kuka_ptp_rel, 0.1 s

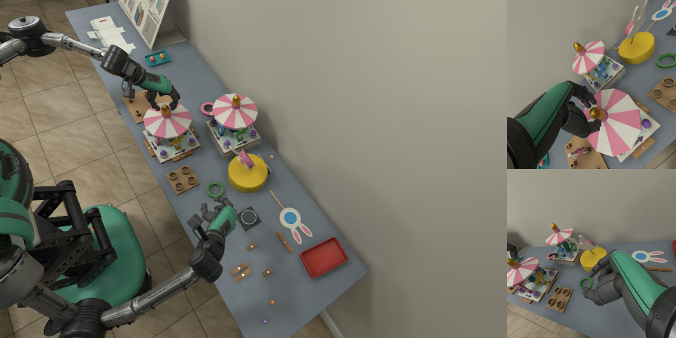R joints 20 39 15 101 84 -77 21, 519 -290 189, -2 79 -61, 100 2 -1, 12, tips 15 27 124, 15 66 125, 6 44 74, -10 40 66, -21 39 60. L joints 88 45 -73 110 58 -78 50, 545 98 199, 0 1 -100, -97 23 0, 32, tips 15 -25 124, 24 -71 125, 6 -71 125, -10 -40 66, -21 -39 60. Torso joints 227. Base. Camera 374 -568 950, 36 36 -86, 84 -53 13

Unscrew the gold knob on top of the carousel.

R: GRIP(12.1)
L: PTP_REL {A1 -0.60, A2 0.49, A3 0.14, A4 -0.24, A5 0.92, A6 1.68, A7 -2.66}
L: GRIP(33.3)
